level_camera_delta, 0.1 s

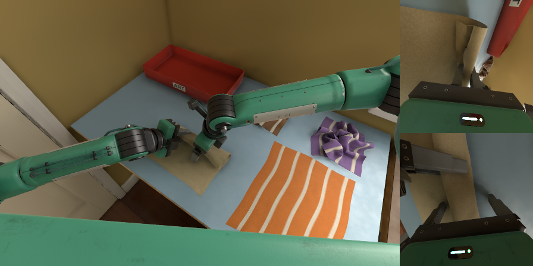R 15 558 344, -19 97 13, 58 0 81, 105. L -48 544 384, 61 58 54, 35 -81 48, 17. Base. Head 4 54. Camera 573, 0 81 59, 100 0 0

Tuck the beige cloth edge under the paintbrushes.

R500502500500500499501 L500500500500500500499 B500500500
